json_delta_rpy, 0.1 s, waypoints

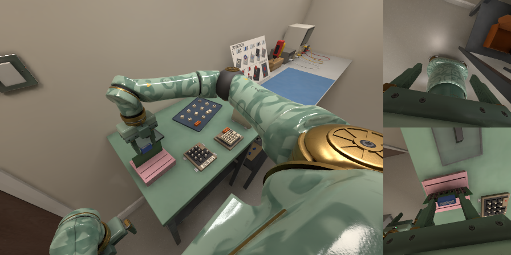R 478 -161 955, -4 0 -100, 2 -100 0, 53. L 341 72 781, 0 0 -100, 0 -100 0, 110. Base. Head -44 44. Camera 133 -57 1357, 52 -50 -70, -69 -72 0

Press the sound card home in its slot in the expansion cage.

{"right": {"position": {"x": -0.5, "y": -0.1, "z": -2.5}, "rotation": {"roll": 0.0, "pitch": -0.1, "yaw": 0.0}}, "left": {"position": {"x": -0.4, "y": 0.0, "z": -0.4}}, "base": {"forward": -0.2, "left": 0.2, "turn_left": 0.0}, "head": {"pan": 0.1, "tilt": 0.0}}
